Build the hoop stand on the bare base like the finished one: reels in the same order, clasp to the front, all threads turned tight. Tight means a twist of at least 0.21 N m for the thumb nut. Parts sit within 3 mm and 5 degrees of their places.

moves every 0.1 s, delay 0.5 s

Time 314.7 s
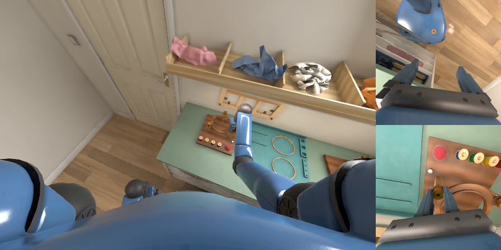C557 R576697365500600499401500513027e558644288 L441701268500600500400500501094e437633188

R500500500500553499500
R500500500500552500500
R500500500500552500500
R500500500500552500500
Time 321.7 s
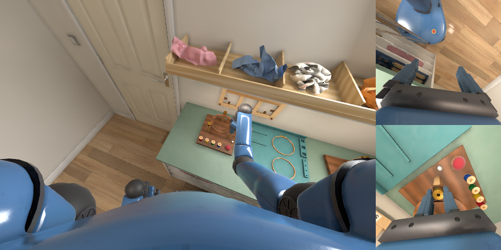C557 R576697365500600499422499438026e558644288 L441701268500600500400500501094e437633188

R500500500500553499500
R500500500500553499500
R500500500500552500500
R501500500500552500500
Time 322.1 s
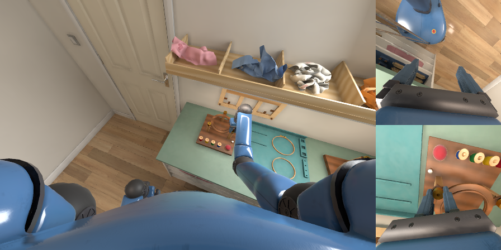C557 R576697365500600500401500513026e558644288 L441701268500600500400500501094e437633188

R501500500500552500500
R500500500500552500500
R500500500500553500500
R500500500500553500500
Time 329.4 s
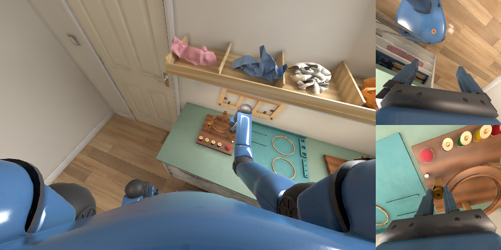C557 R576697365500600500414500551027e558644287 L441701268500600500400500501094e437633188

R501500500500520500500
R500500500500515500500
R500500500500509500500
R500500500500507500500
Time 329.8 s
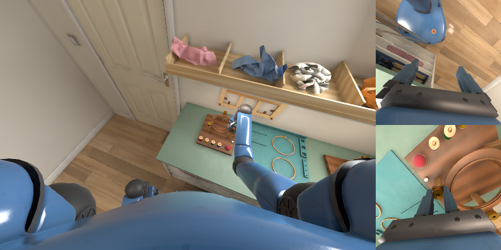C557 R576697365500600500435500576027e558644287 L441701268500600500400500501094e437633188

R500500500499507500500
R500500500499507500500
R500500500500508500500
R500500500500513499500
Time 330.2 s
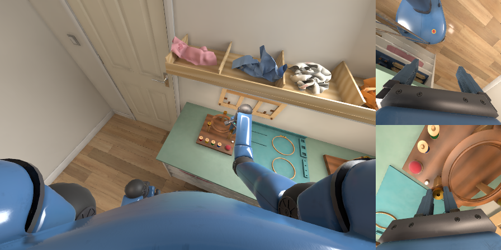C557 R576697365500600500457500590027e558644287 L441701268500600500400500501094e437633188

R500500500500518499500
R500500500500520500500
R500500500500521500500
R500500500500521500500
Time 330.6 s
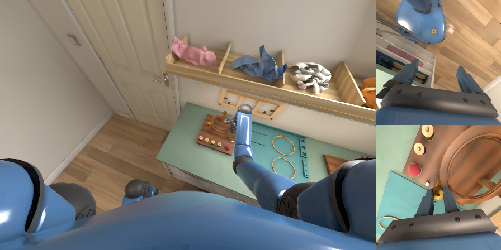C557 R576697365500600500466500594027e558644288 L441701268500600500400500501094e437633188

R500500500500521500500
R501500500500522500500
R501500500500521500500
R500500500500500500500
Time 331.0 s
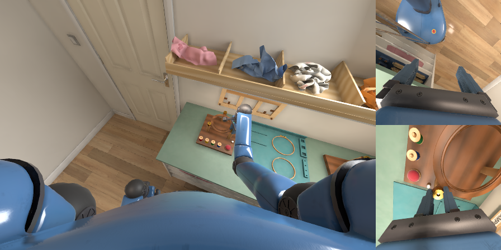C557 R576697365500600500493500600027e558644288 L441701268500600500400500501094e437633188

hold
hold
hold
hold
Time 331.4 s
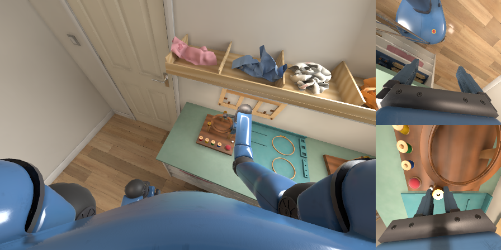C557 R576697365500600500524500597028e558644287 L441701268500600500400500501094e437633188

R500500500500500500500
R500500500500505500500
R500500500500510500500
R500500500500508500500
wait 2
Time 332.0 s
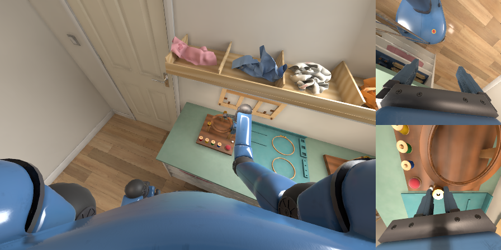C557 R576697365500600500521500598027e558644288 L441701268500600500400500501094e437633188

R500500500500506500500
R500500500500511500500
R500500500500508500500
R500500500500503500500
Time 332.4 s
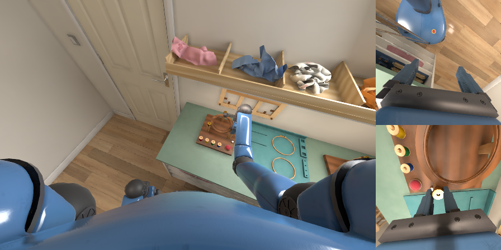C557 R576697365500600500530500596027e558644287 L441701268500600500400500501094e437633188

hold
hold
R500500500500506500500
R500500500500511500500
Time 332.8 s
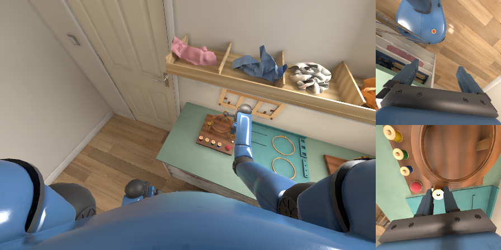C557 R576697365500600500538500592027e558644287 L441701268500600500400500501094e437633188

R500500500500508500500
hold
hold
R500500500500506500500
R500500500500511500500
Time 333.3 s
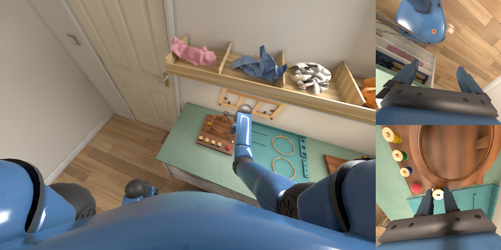C557 R576697365500600500542500591027e558644287 L441701268500600500400500501094e437633188

R500500500500508500500
hold
hold
R500500500500505500500
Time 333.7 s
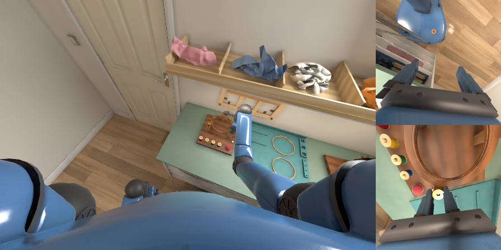C557 R576697365500600500548500588027e558644288 L441701268500600500400500501094e437633188

R500500500500510500500
R500500500500508500500
hold
hold
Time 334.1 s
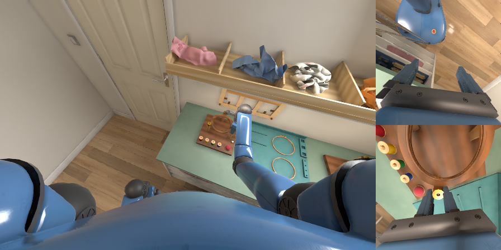C557 R576697365500600500557500582026e558644288 L441701268500600500400500501094e437633188

R500499500500500500511
hold
hold
hold
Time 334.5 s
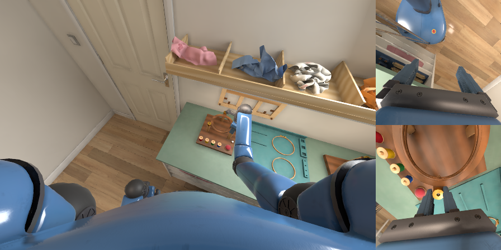C557 R576697365500600500564500576026e558644288 L441701268500600500400500501094e437633188

R500500500
hold
hold
hold
R500500500500500500481
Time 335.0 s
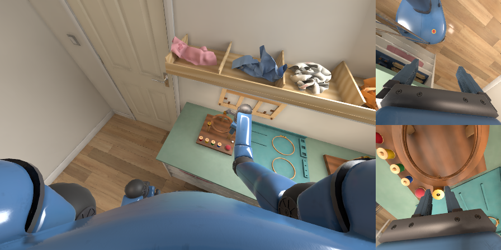C557 R576697365500600500565500576037e558644287 L441701268500600500400500501094e437633188

hold
hold
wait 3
R500499500500503500500
R500499500500509500500
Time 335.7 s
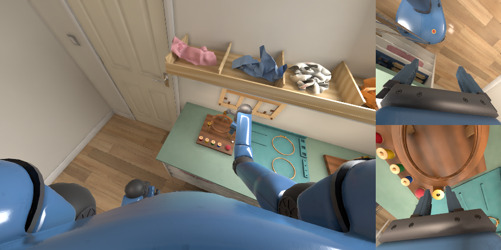C557 R576697365500600500565500576037e558644288 L441701268500600500400500501094e437633188

R500499500500510500500
hold
hold
R500499500500507500500
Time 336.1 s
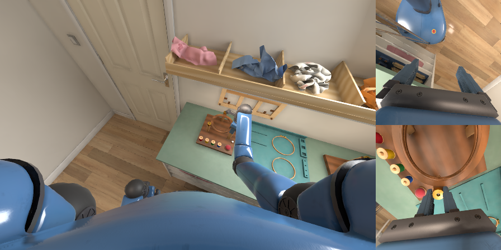C557 R576697365500600500565500576026e558644288 L441701268500600500400500501094e437633188

R500499500500512500490
R500499500500509500500
hold
hold
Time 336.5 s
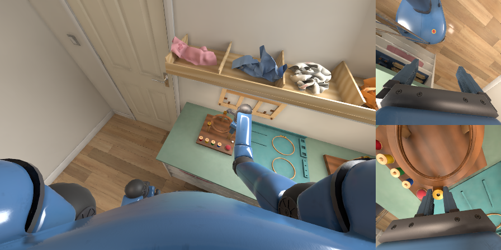C557 R576697365500600500571500570026e558644287 L441701268500600500400500501094e437633188

hold
hold
R500500500500507500500
R500500500500511500500
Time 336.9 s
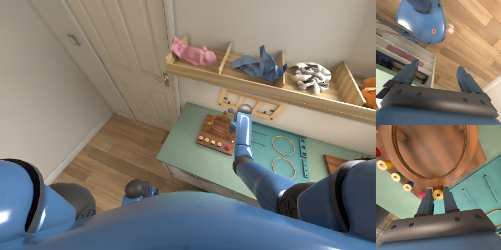C557 R576697365500600499578500562026e558644288 L441701268500600500400500501094e437633188

R500500500500509500500
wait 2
R500500500500506500500
R500500500500511500500
R500500500500509500500
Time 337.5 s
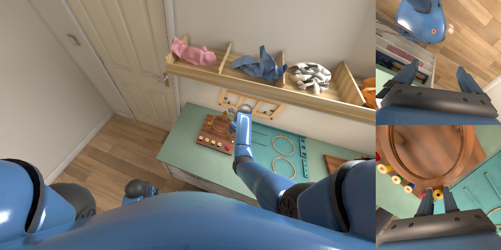C557 R576697365500600500583500556027e558644288 L441701268500600500400500501094e437633188

hold
hold
R501500499500506500500
R501500499500511500500
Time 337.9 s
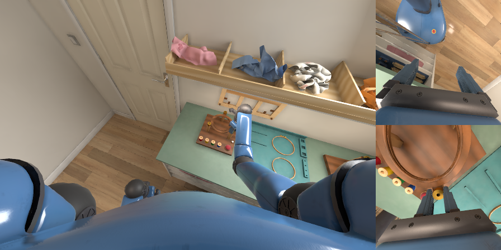C557 R576697365500600500586500551027e558644288 L441701268500600500400500501094e437633188

R500499500500508499500
hold
R500500500500501500500
hold
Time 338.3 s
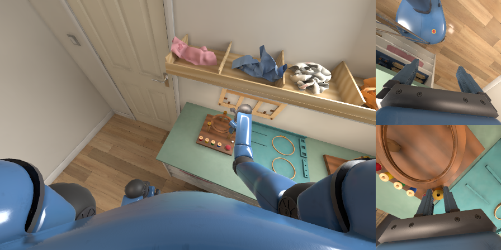C557 R576697365500600500589500545027e558644288 L441701268500600500400500501094e437633188

R500500500500501500510
R500500500500500500509
hold
hold
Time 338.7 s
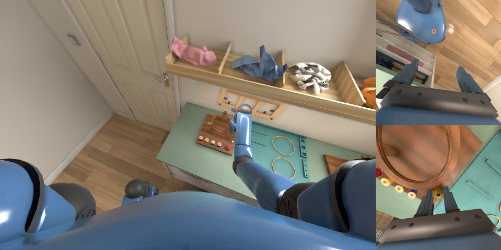C557 R576697365500600499593500536027e558644288 L441701268500600500400500501094e437633188

hold
R500499500
hold
hold
R500500500
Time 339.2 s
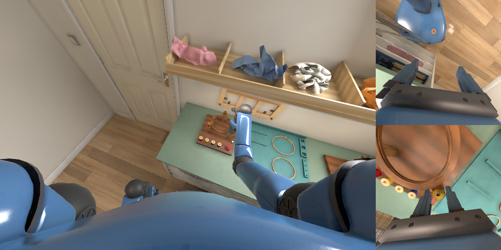C557 R576697365500600500593500536037e558644287 L441701268500600500400500501094e437633188

hold
hold
R500500500500500500481
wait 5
R500499500500501500500
R500499500500506500500
R500499500500510500500
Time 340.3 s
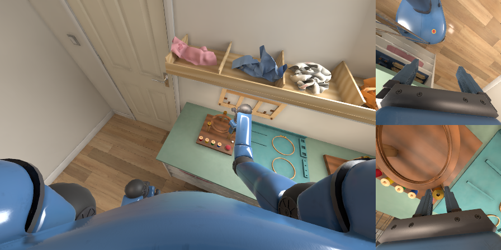C557 R576697365500600499593500536028e558644288 L441701268500600500400500501094e437633188

R500499500500508500500
hold
hold
R500499500500506500500
R500499500500511500500
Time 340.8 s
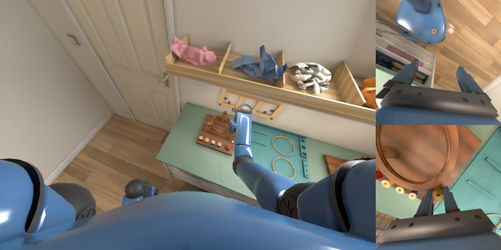C557 R576697365500600499595500531027e558644288 L441701268500600500400500501094e437633188

R500500500501508500500
hold
hold
R500500500500500500510
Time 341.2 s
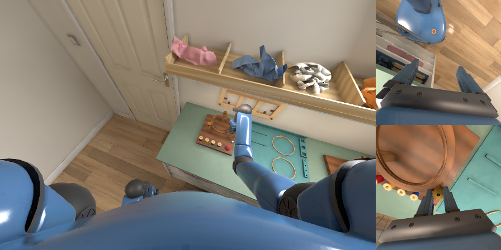C557 R576697365500600499597500525027e558644288 L441701268500600500400500501094e437633188

hold
hold
hold
hold
hold
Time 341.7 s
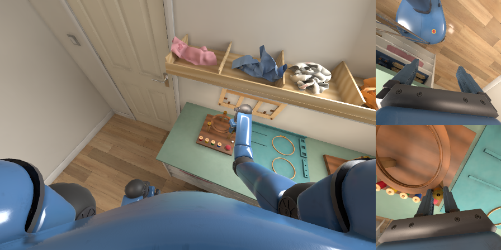C557 R576697365500600500599500516027e558644287 L441701268500600500400500501094e437633188

hold
R500499499500498500500
R500499499500494500500
R500500500500482500500
R500500500500468500500
R500500500500458500500
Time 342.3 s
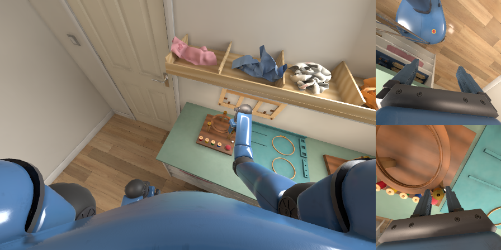C557 R576697365500600500599500516037e558644287 L441701268500600500400500501094e437633188

R500500500500453500500
R500500500500451500500
R500499500500451500500
R500499500500451500500
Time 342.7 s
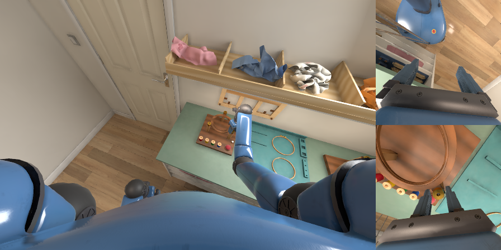C557 R576697365500600500593500536037e558644287 L441701268500600500400500501094e437633188

R500500500500451500500
R500500500500452500500
R500500500500452500500
R500500500500451500500
